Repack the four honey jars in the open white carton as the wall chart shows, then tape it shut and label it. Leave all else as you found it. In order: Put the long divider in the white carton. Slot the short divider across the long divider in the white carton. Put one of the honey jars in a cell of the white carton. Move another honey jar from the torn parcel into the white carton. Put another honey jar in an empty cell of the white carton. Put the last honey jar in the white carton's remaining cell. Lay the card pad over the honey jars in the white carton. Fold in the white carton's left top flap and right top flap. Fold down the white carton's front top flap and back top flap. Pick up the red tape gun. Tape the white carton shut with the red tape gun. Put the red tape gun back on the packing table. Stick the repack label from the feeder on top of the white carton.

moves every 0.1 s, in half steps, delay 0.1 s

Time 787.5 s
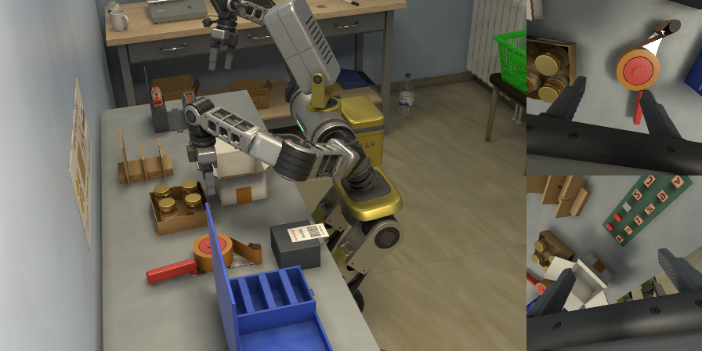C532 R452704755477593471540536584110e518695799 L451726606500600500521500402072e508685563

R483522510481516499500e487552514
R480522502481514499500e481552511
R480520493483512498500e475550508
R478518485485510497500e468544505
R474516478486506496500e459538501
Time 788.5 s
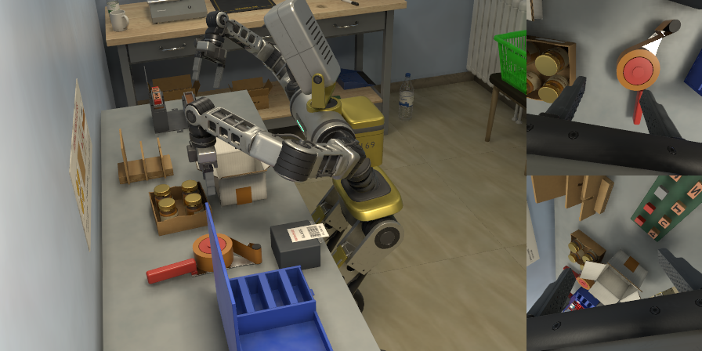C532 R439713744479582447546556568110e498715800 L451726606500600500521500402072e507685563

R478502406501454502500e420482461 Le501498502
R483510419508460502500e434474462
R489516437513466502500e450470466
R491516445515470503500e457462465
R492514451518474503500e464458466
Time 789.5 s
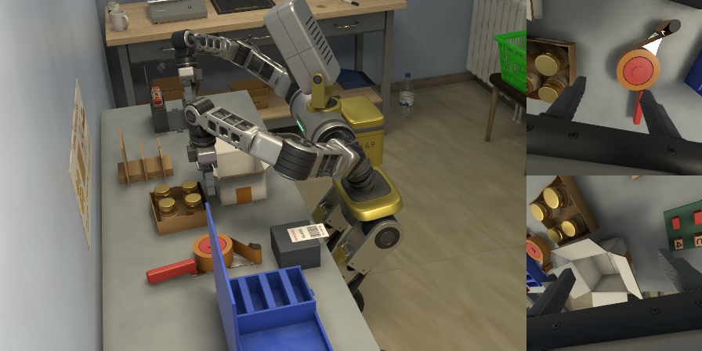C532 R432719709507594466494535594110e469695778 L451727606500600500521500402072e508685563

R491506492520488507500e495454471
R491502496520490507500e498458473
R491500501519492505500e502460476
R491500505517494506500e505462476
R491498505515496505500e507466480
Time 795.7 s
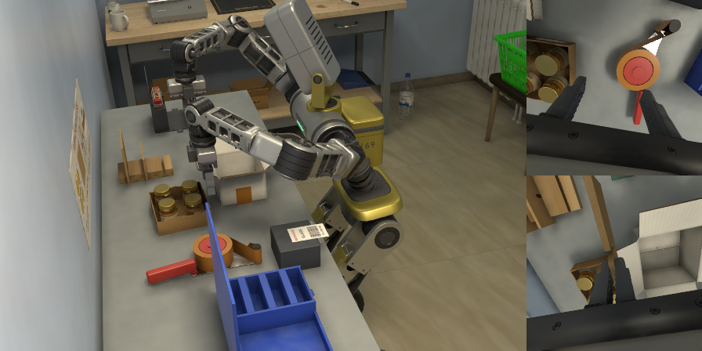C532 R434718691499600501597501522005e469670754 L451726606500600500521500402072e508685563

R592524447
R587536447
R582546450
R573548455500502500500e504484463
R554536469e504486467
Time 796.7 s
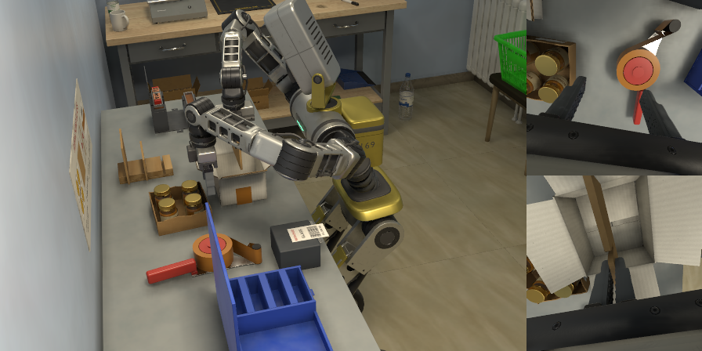C532 R468732671499600501598500521005e472663742 L451727606500600500521500402072e508685563

R497506499
R498512501500498500500
R498518501
R498520501
R500526500
R500534500
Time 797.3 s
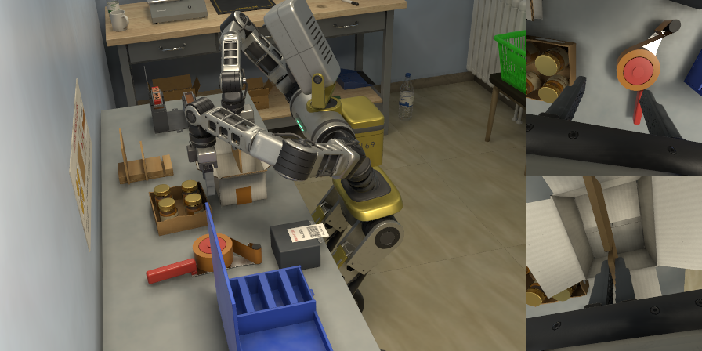C532 R467735671500600501598500522005e470664741 L451727606500600500521500402072e508685563

R500544500
R500552500
R500556500e486510485
R500556500e487510482
R500552500e485512483
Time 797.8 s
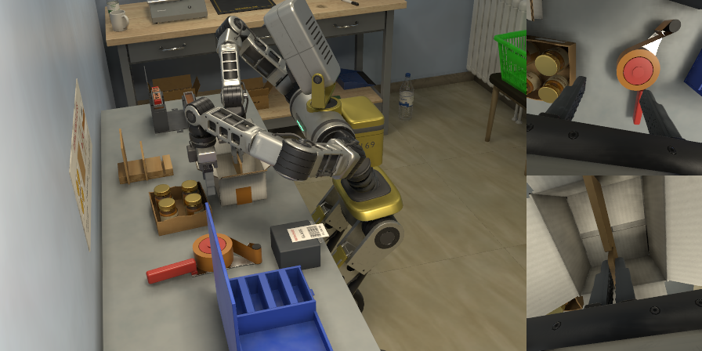C532 R467748671500600501598500522005e467667738 L451727606500600500521500402072e508685563

R500546500e486512485
R500534500e490510487
R500520500e493506492
R500512500e497504495
R500508500e498502497
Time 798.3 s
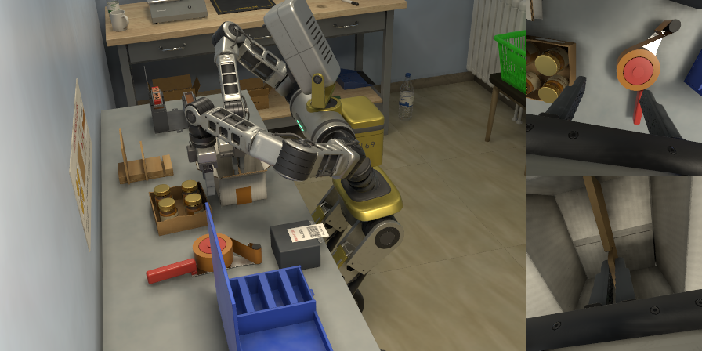C532 R467759671499600501598500522005e463670734 L451726606500600500521500402072e508685563

Re499502498
hold
hold
R500502500500500500519
hold
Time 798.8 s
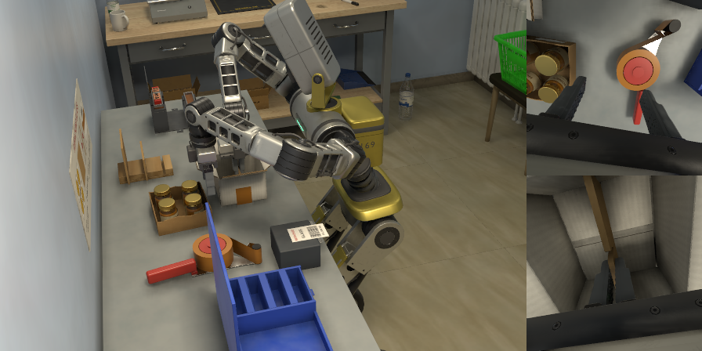C532 R467760671500600500598500522005e463670734 L451727606500600500521500402072e508685563

hold
hold
R500494500
R500484500
R500468500
R500452500
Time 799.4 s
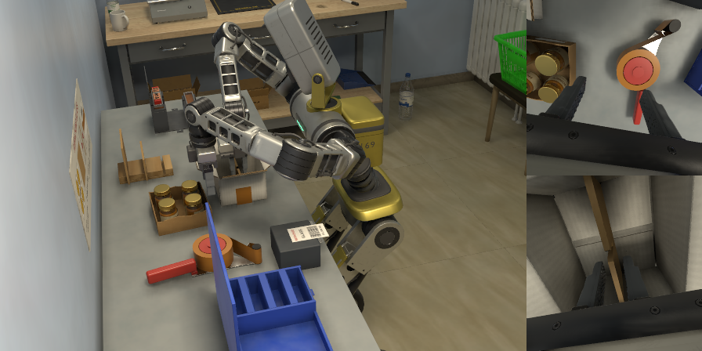C532 R467758671499600501598500522024e464669735 L451727606500600500521500402072e508685563

R498438501
R493426504e523480524
R474430511502500499506
R448448521
R422470534499500498500
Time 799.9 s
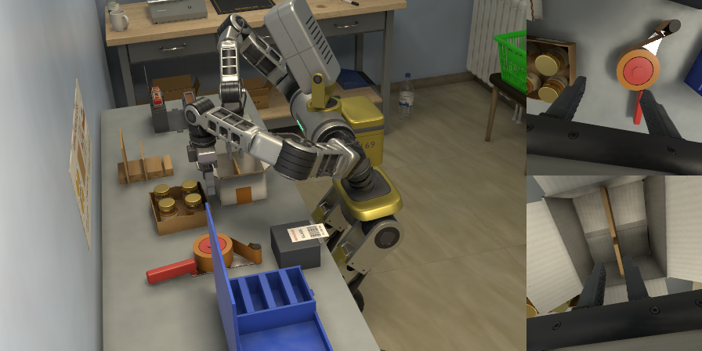C532 R465742672500600501598500522028e468666741 L451726606500600500521500402072e508684563

R405484544
R397490546e489526529
R394496545e488524519
R394498545e485524514
R397500546
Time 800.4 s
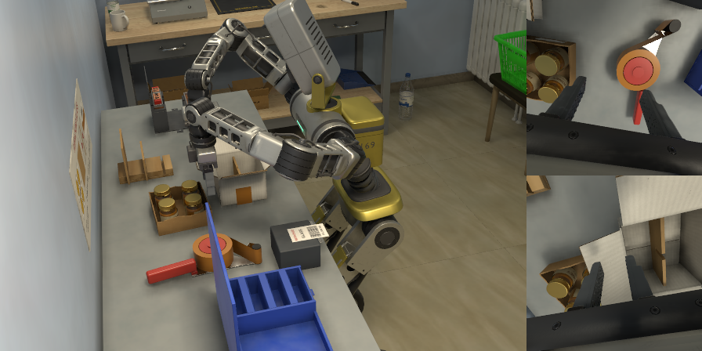C532 R439736683501600500598499522030e465673750 L451727606500600500521500402072e508685563

R397500546
R396502544499498503500
R394506545
R394510545
R400512542
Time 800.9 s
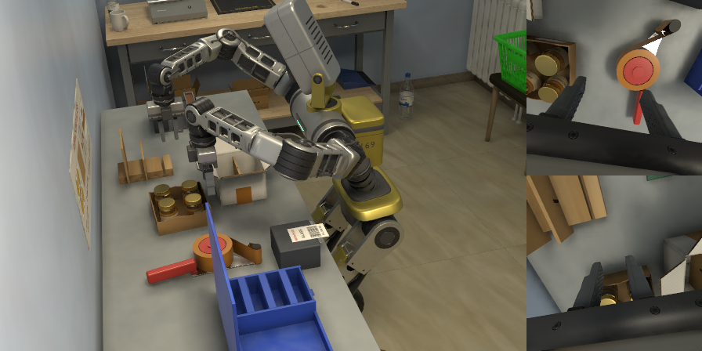C532 R410737697500600500597500523030e459681750 L451727606500600500521500402072e508685563

R405514539
R421512532
R445508520
R470504508
R489502502
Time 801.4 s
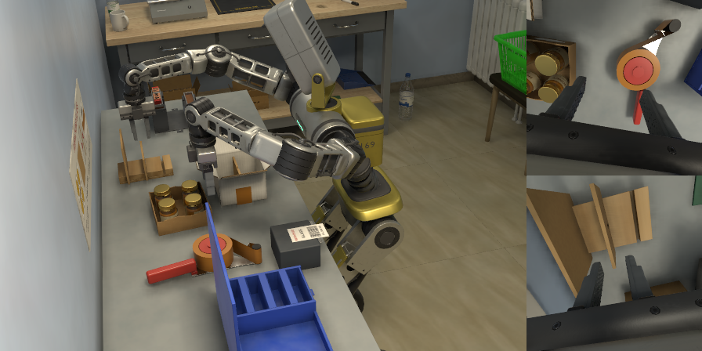C532 R387740707500600500597500523030e452690739 L451727606500600500521500402072e508685563

R497500499
R499500498500500500500
hold
hold
R500512500
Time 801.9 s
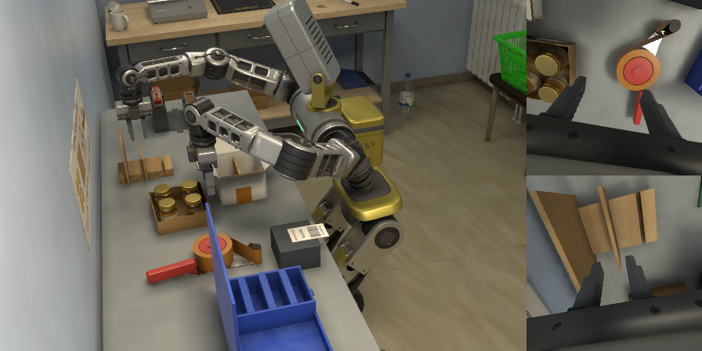C532 R386740707500600500597500523030e451691737 L451727606500600500521500402072e508685563

R500528500
R500548500e498510508
R500562500
R500564500
R501558502
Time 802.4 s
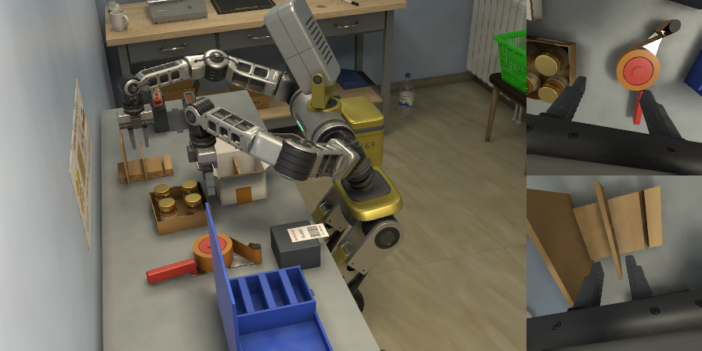C532 R386752707500600500597500523030e450696740 L451727606500600500521500402072e508685563

R500542500
R500526500
hold
R500502500
hold
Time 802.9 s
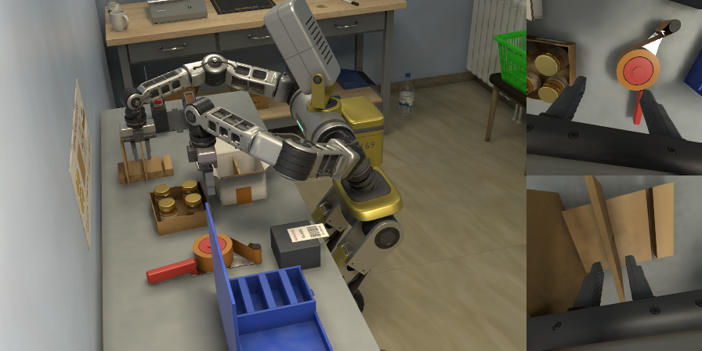C532 R386760707500600500597500523030e449698741 L451727606500600500521500402072e508685563

R500500500500498500470
hold
R500500500500500500500
R500500500
hold
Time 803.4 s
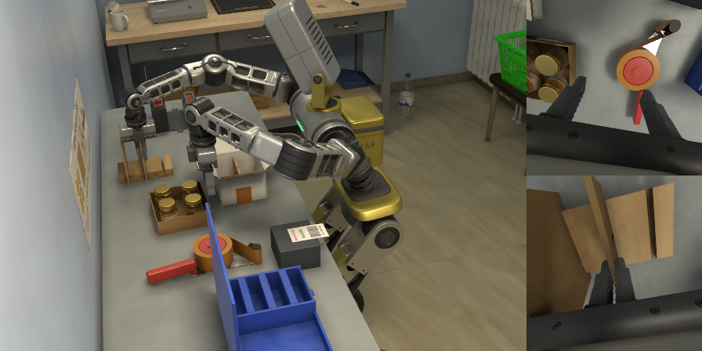C532 R386760707500600500597500523005e449698741 L451727606500600500521500402072e508685563

hold
R500488500
R500472500
R500450500
R500432500
R502420499500502500500
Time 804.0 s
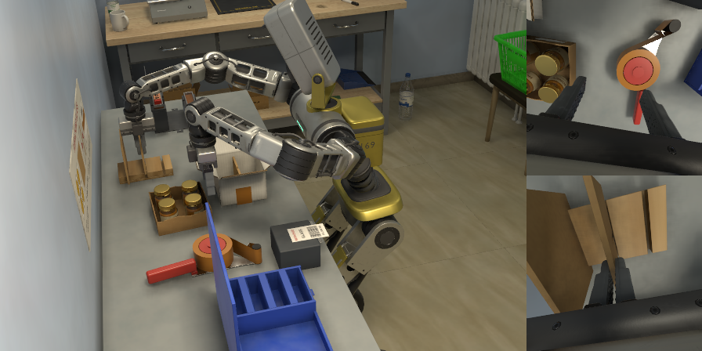C532 R386752707500600500597500523005e450696740 L451727606500600500521500402072e508685563

R510418494500506500500
R533420485500522500500
R558422476500542500500e530440520
R575426470502552499500e538436522
R584434465501556497500e540440521
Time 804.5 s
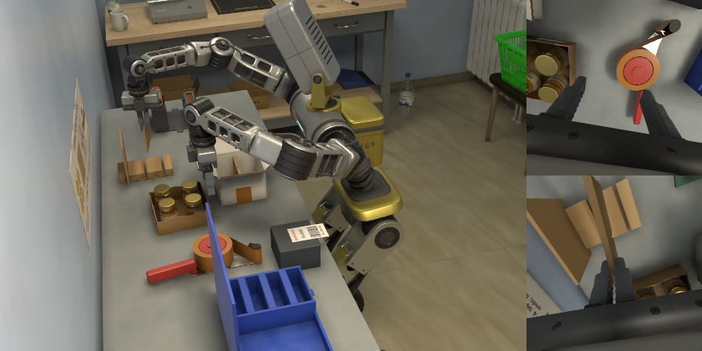C532 R395730703499600500600501501005e455684741 L451726606500600500521500402072e508685563

R587446463499558498500
R592458463499558498500
R599474459499558498500
R602490457500558500500
R604502456500558500500e544458504
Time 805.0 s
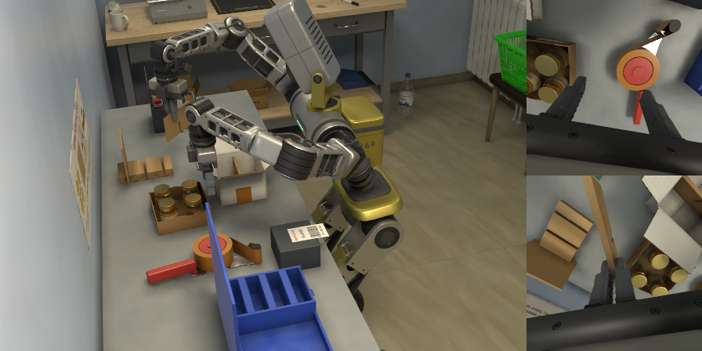C532 R421718692500600500586500449005e466670747 L451727606500600500521500402072e508684563

R604512456499560498500e536468502
R601526455499560498500e523480500
R596538458499558498500e519482493
R591544461499556498500e510488490
R582546466500552500500e509488483
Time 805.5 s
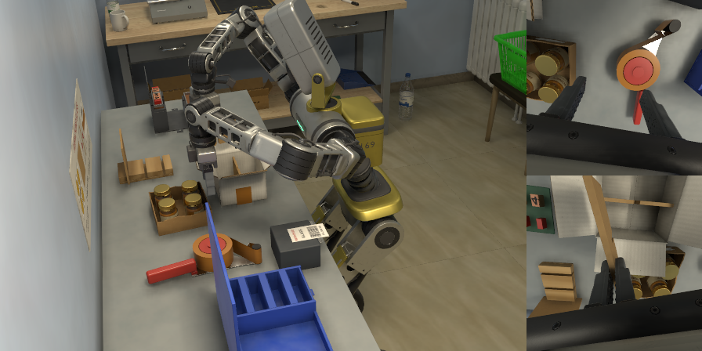C532 R449725681500600500546500411005e475661747 L451727606500600500521500402072e508685563

R559536475500538500500
R537522483499524498500
R517510493499512498500
hold
hold
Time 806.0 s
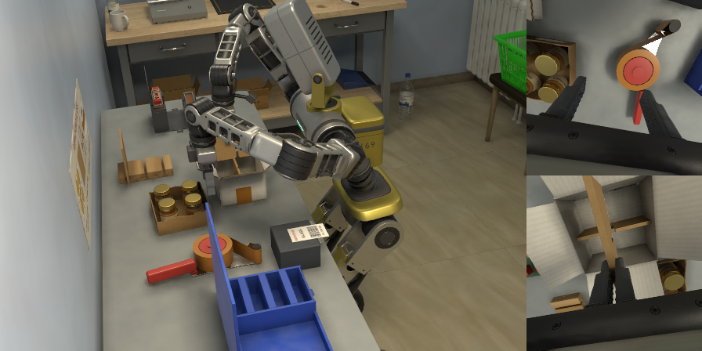C532 R460732676500600500522500402005e477659743 L451727606500600500521500402072e508685563

hold
R499506498
R496512498
R496518498
R497520499
R500522500
